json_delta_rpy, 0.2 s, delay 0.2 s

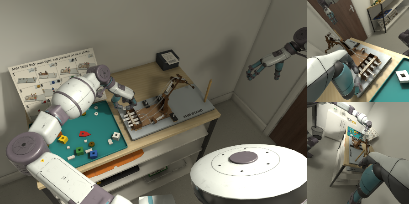R 805 -449 222, 0 1 -100, 9 100 1, 119, tips 21 -14 152, 30 130 154, 6 130 155. L 763 279 76, -1 3 -100, -3 100 4, 4, tips 24 -40 134, 27 -72 136, 9 -56 79. Base. Camera -36 240 1015, 66 -9 -75, -10 -99 4

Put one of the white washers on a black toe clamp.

{"left": {"position": {"x": 15.7, "y": -30.8, "z": 3.6}, "rotation": {"roll": 0.4, "pitch": -0.1, "yaw": 5.1}, "grip": 0.00}}
